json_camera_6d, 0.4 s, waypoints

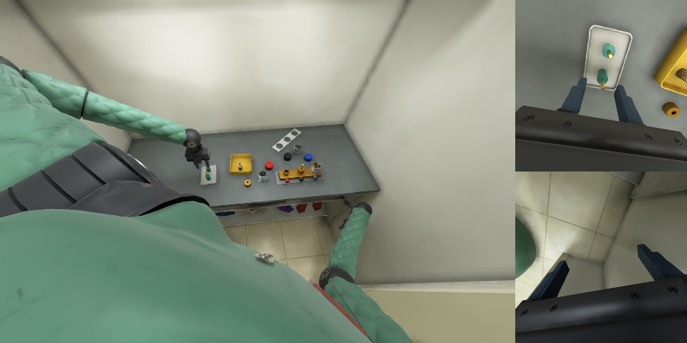R 573 327 1109, 0 56 83, 78 -52 35, 110. L -299 -31 940, 0 56 83, 99 -10 7, 45. Base. Head 34 55. Camera 1678, 0 -56 -83
{"right": {"position": [0.573, 0.327, 1.109], "rotation": [-0.624, -0.646, 0.440, 0.782, -0.517, 0.349], "gripper": 0.110}, "left": {"position": [-0.299, -0.031, 0.940], "rotation": [-0.120, -0.821, 0.558, 0.993, -0.098, 0.069], "gripper": 0.045}, "base": [0.000, 0.000, 0.000], "head": [0.591, 0.967]}

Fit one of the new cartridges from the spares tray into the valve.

{"right": {"position": [0.573, 0.327, 1.109], "rotation": [-0.623, -0.646, 0.440, 0.782, -0.517, 0.348], "gripper": 0.110}, "left": {"position": [-0.291, 0.018, 0.985], "rotation": [-0.120, -0.821, 0.558, 0.993, -0.098, 0.070], "gripper": 0.045}, "base": [0.000, 0.000, 0.000], "head": [0.590, 0.967]}
